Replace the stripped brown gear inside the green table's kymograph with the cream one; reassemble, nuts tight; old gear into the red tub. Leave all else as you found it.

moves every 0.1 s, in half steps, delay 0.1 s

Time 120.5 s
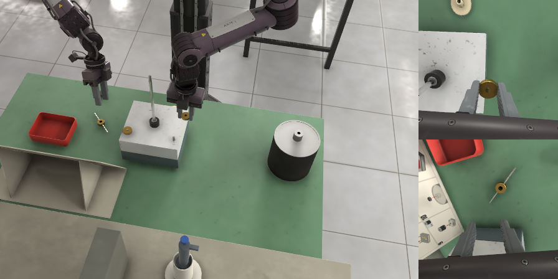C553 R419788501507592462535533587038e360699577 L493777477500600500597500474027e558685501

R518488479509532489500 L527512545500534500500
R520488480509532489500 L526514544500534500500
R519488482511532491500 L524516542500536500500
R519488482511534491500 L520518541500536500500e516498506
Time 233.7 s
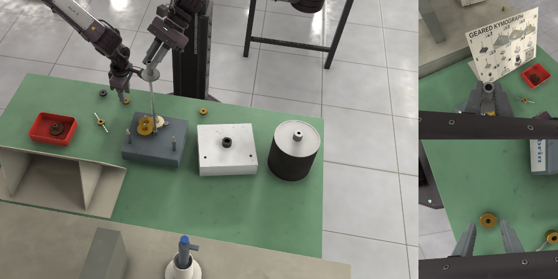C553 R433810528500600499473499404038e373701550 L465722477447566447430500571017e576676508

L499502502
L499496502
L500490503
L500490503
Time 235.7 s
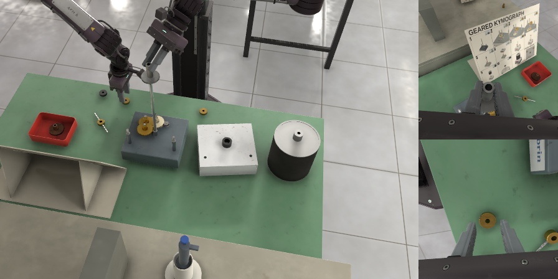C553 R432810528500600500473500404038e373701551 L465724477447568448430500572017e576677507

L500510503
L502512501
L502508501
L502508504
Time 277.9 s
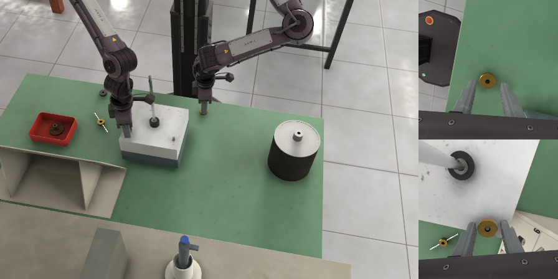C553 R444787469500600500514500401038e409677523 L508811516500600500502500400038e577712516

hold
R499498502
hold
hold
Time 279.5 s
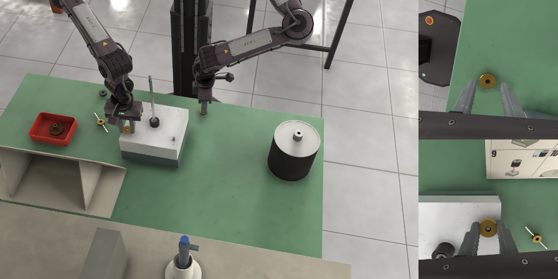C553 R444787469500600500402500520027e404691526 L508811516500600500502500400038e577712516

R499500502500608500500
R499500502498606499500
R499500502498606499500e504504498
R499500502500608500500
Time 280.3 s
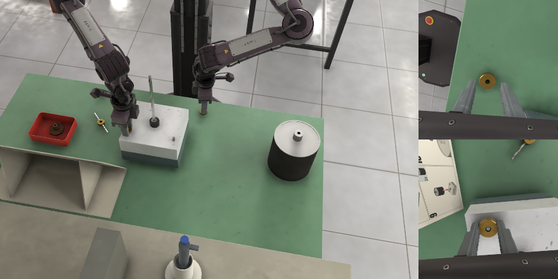C553 R444787469500600500529500596027e403697527 L508811516500600500502500400038e577712516

R499500502498608499500e505502497
R499500502498608499500e504492495
R499500502500606500500
R499500502500606500500e506504500
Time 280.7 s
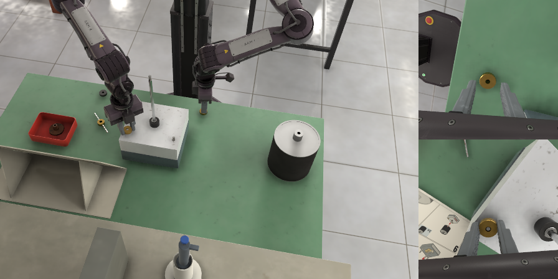C553 R444787469500600500590500543027e403696527 L508811516500600500502500400038e577712516

R499500502498608499500e505502497
R499500502498608499500
R499500502498600499511
R499500502500562500500
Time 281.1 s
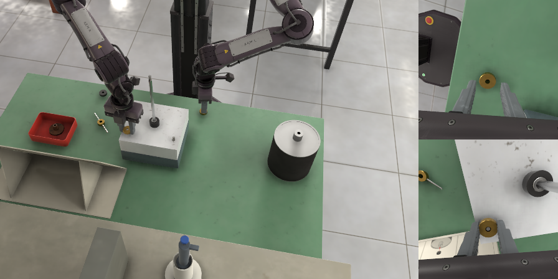C553 R444787469500600500593500463027e403698527 L508811516500600500502500400038e577712516

hold
R499500502498502499500
hold
hold
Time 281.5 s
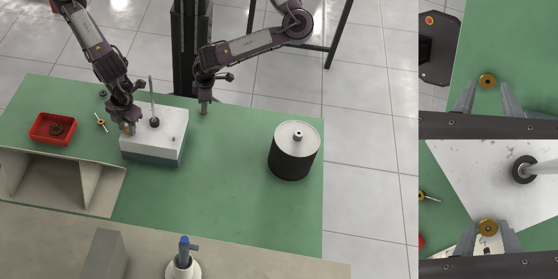C553 R444787469500600500584500446038e403700528 L508811516500600500502500400038e577712516

hold
hold
hold
R500498503500454500500
R500498503500408500500e509480489
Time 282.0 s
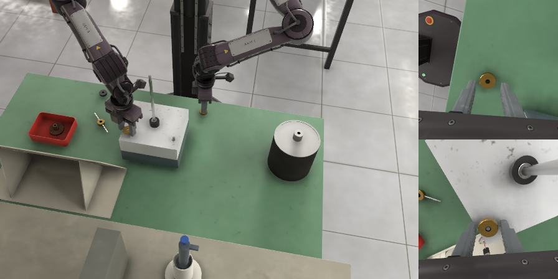C553 R444787469500600500587500451038e403700528 L508811516500600500502500400038e577712516

R500498503500394500500
R500498503500392500500
R500498503500392500500
R499498504500392500500e509476492
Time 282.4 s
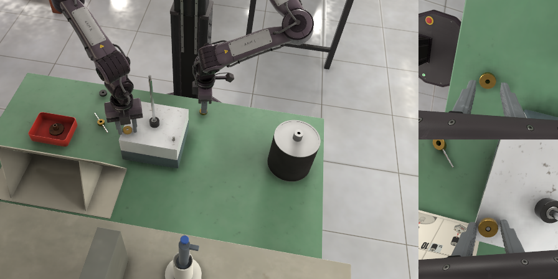C553 R444787469500600500595500531038e404696527 L508811516500600500502500400038e577712516

R499498504500392500500
R499498502498392499500
R499498502500394500500e512476492
R497498503500394500500
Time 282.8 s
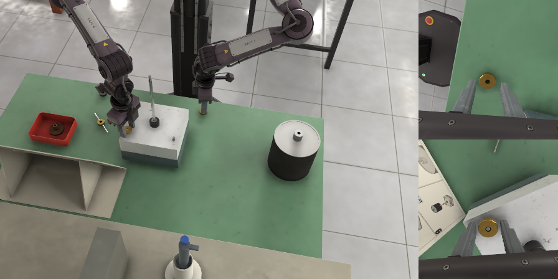C553 R444787469500600500541500591038e404691525 L508811516500600500502500400038e577712516

R500498503500392500500
R500498503498392499500e514472493
R499498504498394499500
R497498503500394500500
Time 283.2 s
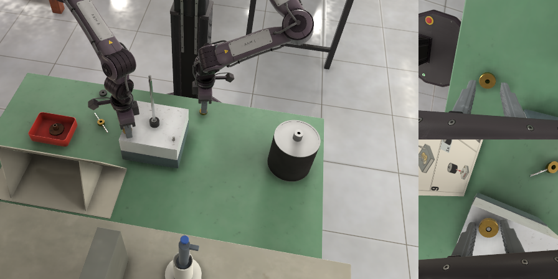C553 R444787469500600500460500592038e406684524 L508811516500600500502500400038e577712516

R500500503500392500500
R500498503498392499500
R500498503498394499500e510490498
R500498503500394500500e510500495
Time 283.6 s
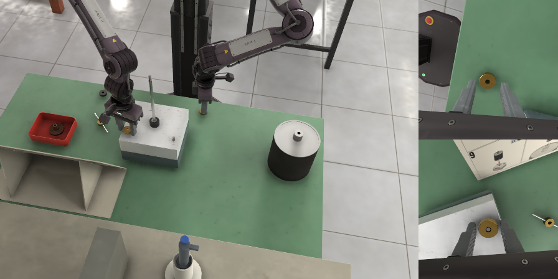C553 R444787469500600500405500532038e409678523 L508811516500600500502500400038e577712516

R499500504500392500500e505506497
R497500503498392499500e503502500
R497500503498394499500e501502498
R499498502500394500500e507506498
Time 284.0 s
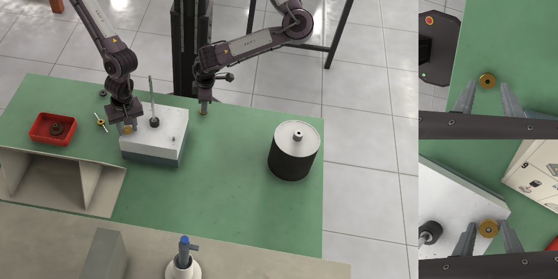C553 R444788469500600500412500452038e409678523 L508811516500600500502500400038e577712516

R500498503500392500500e505504497
R500498503500392500500e505504497
R500498503500392500500e505506497
R499500504500400500500
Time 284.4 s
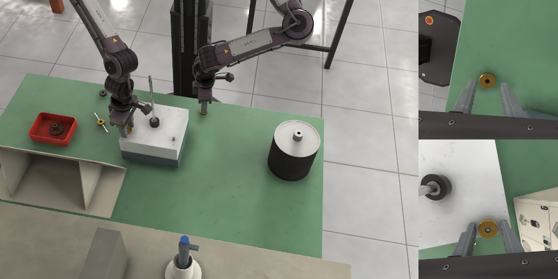C553 R444788469500600500477500403038e409678523 L508811516500600500502500400038e577712516

R497498503498440499500
R499498502498480499500
R499498502
R500498503500502500478
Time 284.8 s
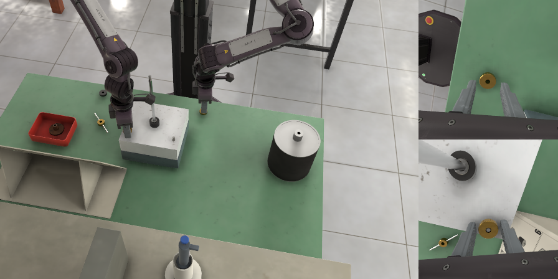C553 R444788469500600500515500401038e410676523 L508811516500600500502500400038e577712516

hold
R499498502500500500500
hold
hold
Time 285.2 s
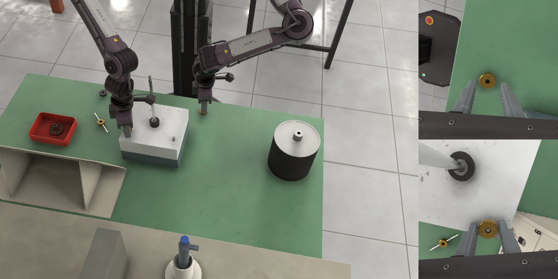C553 R444788469500600500514500401028e410676523 L508811516500600500502500400038e577712516

hold
R499498502500508500500
R499498502500546500500
R499498502500586500500
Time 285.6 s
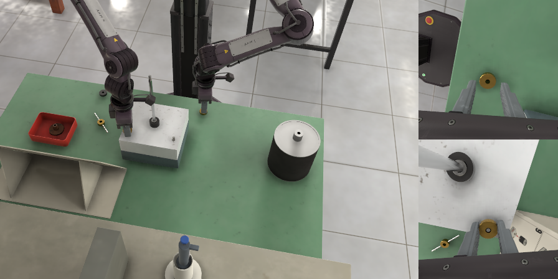C553 R444788469500600500507500400027e410677523 L508811516500600500502500400038e577712516

R500498503500604500500
R500498503500608500500
R500498503500608500500
R500498503500606500500
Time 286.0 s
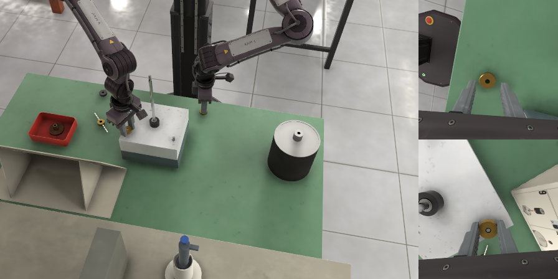C553 R444788469500600500433500425027e407683524 L508811516500600500502501400038e577712516

R500498503500606500500
R500498503500608500500
R500498503500608500500
R502498504500608500500
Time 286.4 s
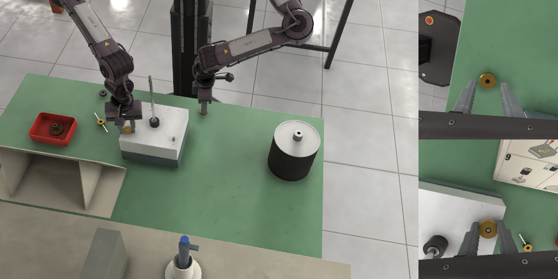C553 R444788469500600500400500499027e405689525 L508811516500600500502500400038e577712516

R502498504500606500500
R502498504500606500500
R502498504500608500500
R502498504500608500500
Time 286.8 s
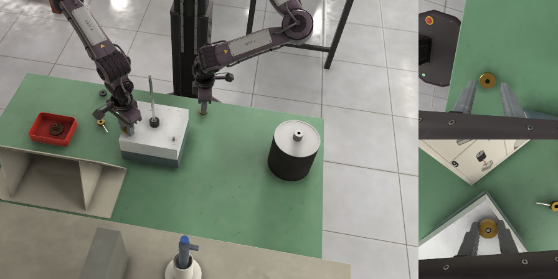C553 R444788469500600500432500573027e403695526 L508811516500600500502500400038e577712516

R502498504500606500500e510508498
R503498503500606500500e510502498
R503500503500608500500e510500498
R503500503500608500500e507496498
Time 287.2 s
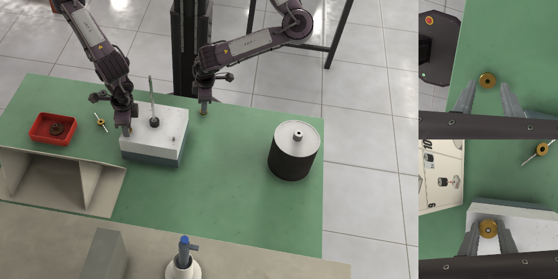C553 R444788469500600500508500600027e403698527 L508811516500600500502500400038e577712516

R503500503500606500500e507498498
R503500503500606500500
R502500501500608500500e506500500
R502500501498608499500e508496494
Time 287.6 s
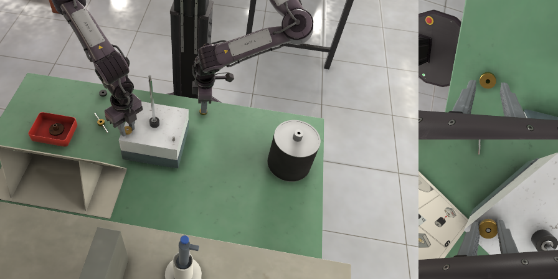C553 R444788469500600500579500561027e404698527 L508811516500600500502500400038e577712516

R502500501498608499500e504502498
R502500501498608499500e504504498
R502500501500608500500e506504500
R502500501500600500511
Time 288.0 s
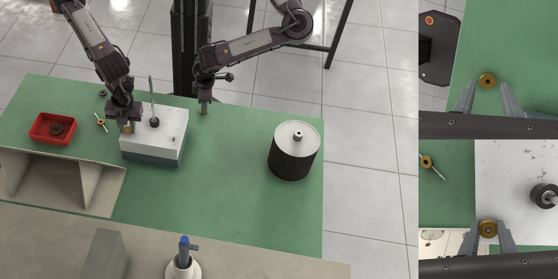C553 R444788469500600500598500482027e404698527 L508811516500600500502500400038e577712516

R500500500500560500500
R500500500500520500500
hold
hold
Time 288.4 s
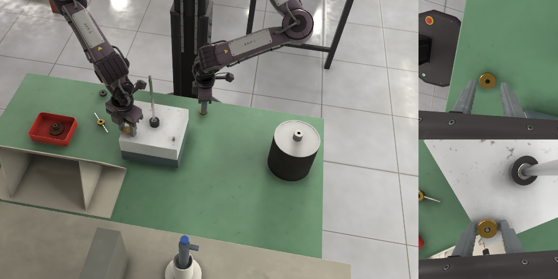C553 R444788469500600500585500447038e404699527 L508811516500600500502500400038e577712516

hold
hold
hold
R499498504498454499500
R500498503498408499500
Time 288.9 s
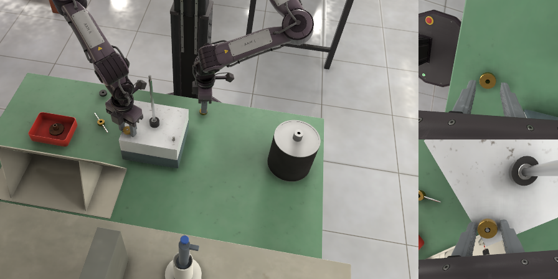C553 R444788469500600500588500452038e404699527 L508811516500600500502500400038e577712516

R499496502499394502500e508474491
R500498503499392502500
R500498503500392500500
R497498503500394500500
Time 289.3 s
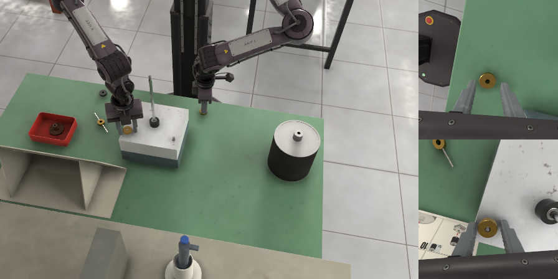C553 R444788469500600500595500531038e404695526 L508811516500600500502500400038e577712516

R497498503500394500500e509474492
R499498504499392502500
R500498503499392502500
R500498503500394500500
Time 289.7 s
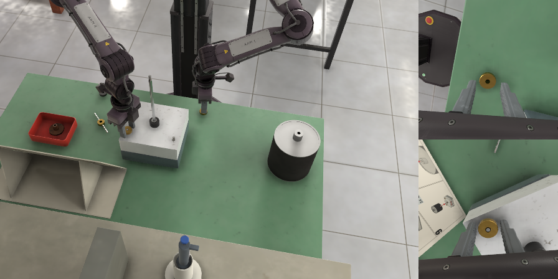C553 R444788469500600499541501591038e404689525 L508811516500600500502500400038e577712516

R500498503500392500500e514474493
R499498502500392500500
R499496502500394500500
R499498504500394500500e518472492
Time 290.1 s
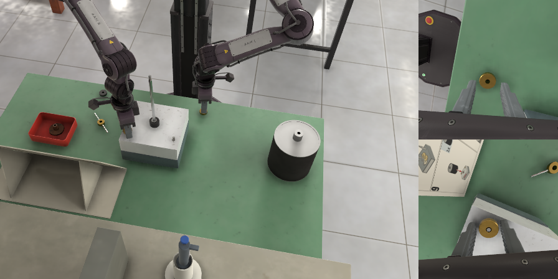C553 R444788469500600500460500592038e406683524 L508811516500600500502500400038e577712516

R499498504500392500500
R499498502499394502500e512488495
R500498503498394499500e501502498
R499498504500392500500e501504498
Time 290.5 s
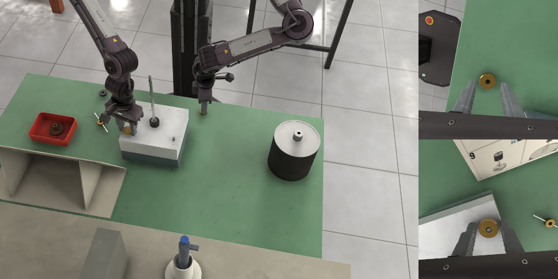C553 R444788469500600499405500532038e409678523 L508811516500600500502500400038e577712516

R497498503500392500500e503506497
R497498503500394500500e503504497
R497498503499394502500e505498497
R500500503499392502500e508500497
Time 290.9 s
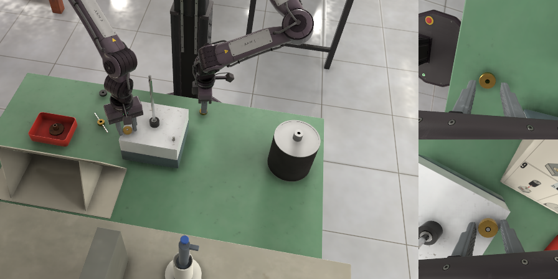C553 R444788469500600500412500452038e408678523 L508811516500600500502500400038e577712516

R500498503500392500500e507502498
R499498502500392500500e501508498
R499498502500394500500e504506498
R497498503500400500500e504502498
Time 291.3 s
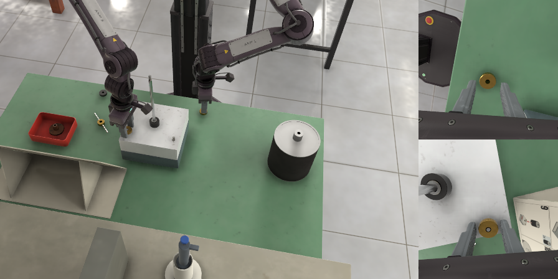C553 R444788469500600499477499403038e409678523 L508811516500600500502500400038e577712516

R497498503500438500500
R500498503500480500500
hold
R499498502500500500478
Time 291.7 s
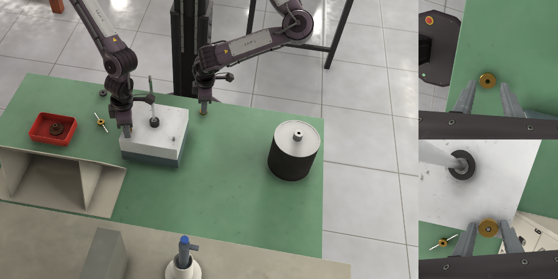C553 R444788469500600500515500401038e409677523 L508811516500600500502500400038e577712516

hold
hold
hold
hold
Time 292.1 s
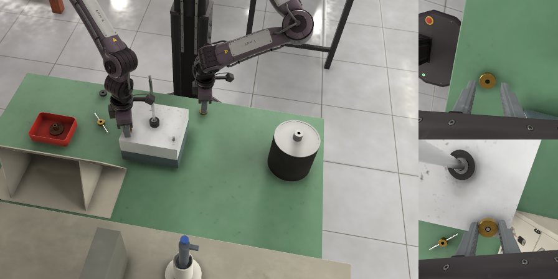C553 R444788469500600500515500401028e409677523 L508811516500600500502500400038e577712516

hold
R500500503500508500500
R500500503500546500500
R500500503498588499500
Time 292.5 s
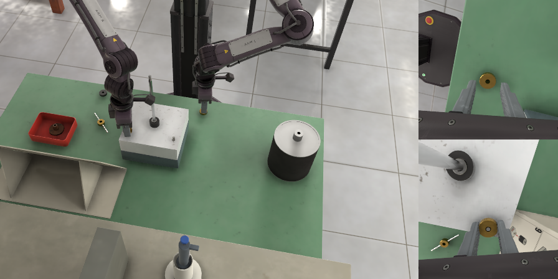C553 R444788469500600500507500400027e409677523 L508811516500600500502500400038e577712516

R500500503498606499500
R500500503498608499500
R500500503498606499500
R499500502498606499500
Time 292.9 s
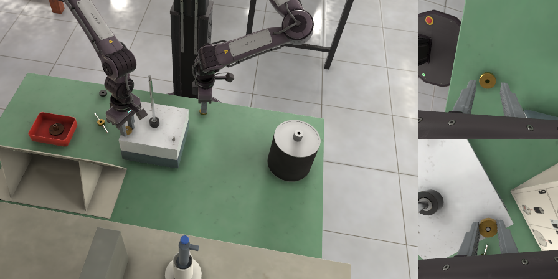C553 R444788469500600499433499425027e406683524 L508811516500600500502500400038e577712516

R499500502500608500500
R499500502501608498500
R499500502498606499500
R499500502498606499500
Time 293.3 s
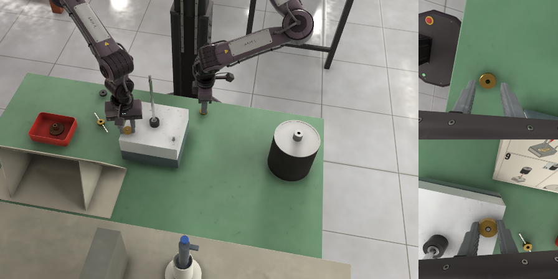C553 R444788469500600500400500499027e404690525 L508811516500600500502500400038e577712516

R499500502498608499500
R499500502498608499500
R499500502500608497500
R499500502500608497500e504512501
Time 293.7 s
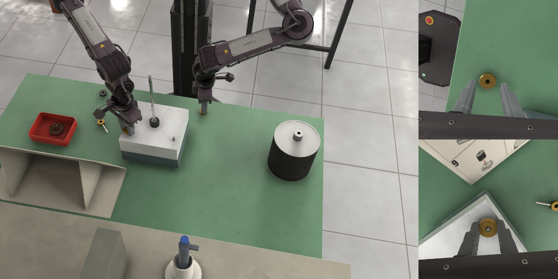C553 R444788469500600500432500573027e403696527 L508811516500600500502500400038e577712516

R499500502498608499500e507504498
R499500502500606500500
R499500502500606500500e506502500
R499500502500608500500e504492498
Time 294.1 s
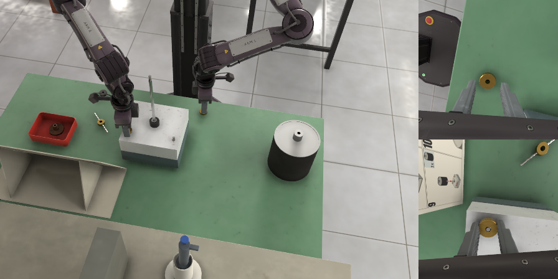C553 R444788469500600500508500600027e403698527 L508811516500600500502500400038e577712516

R497500503500608500500
R497500503498606499500e501500498
R497500503498606499500
R497500503500608500500e507500498
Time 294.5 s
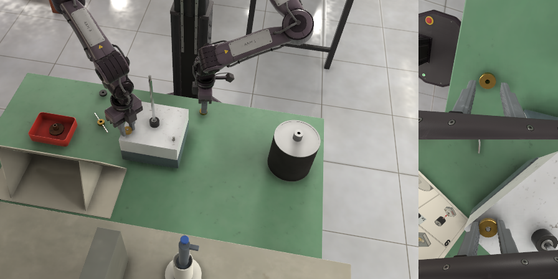C553 R444788469500600499579500561027e403698527 L508811516500600500502500400038e577712516

R497500503500608500500
R499500504500606500500e504496498
R499500504500608500500
R500500503498600499511
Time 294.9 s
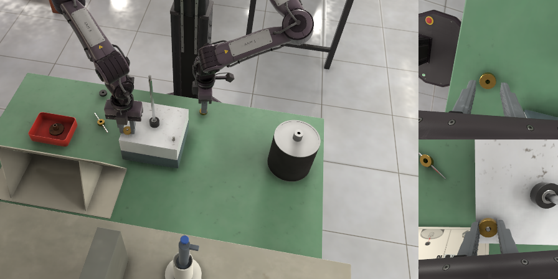C553 R444788469500600500598500482027e403698527 L508811516500600500502500400038e577712516

R500500503498560499500
R500500503501520498500
hold
hold
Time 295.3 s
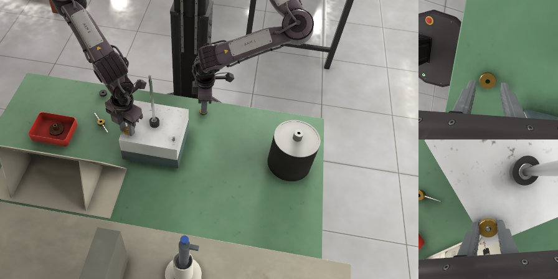C553 R444788469500600500585500447032e403700528 L508811516500600500502500400038e577712516

hold
hold
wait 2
R497498503499454502500
R497498503499408502500e504476493
